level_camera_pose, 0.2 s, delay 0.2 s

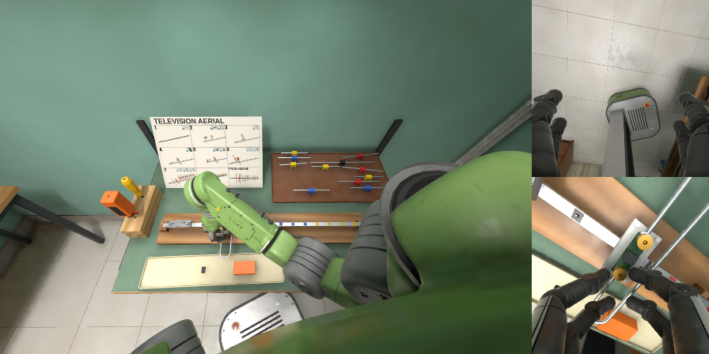R -143 692 256, 4 100 -5, 80 0 60, 19, tips 18 -18 147, 18 17 147, -18 14 145, -18 -14 146. L -484 638 -311, 0 100 0, -15 0 99, 126, tips 18 74 147, 18 -74 147, -18 -74 147, -18 74 147. Base. Head -25 55. Camera 772, 0 82 57, 100 0 0
R464673314504600495580500560019t500500500i500500500m500500500r500500500 L379659172500600500485500599126t500500500i500500500m500500500r500500500 B500500500 E500500

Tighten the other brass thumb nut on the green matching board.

R464673314504600495579500561011t500506499i500496500m500499501r500501501
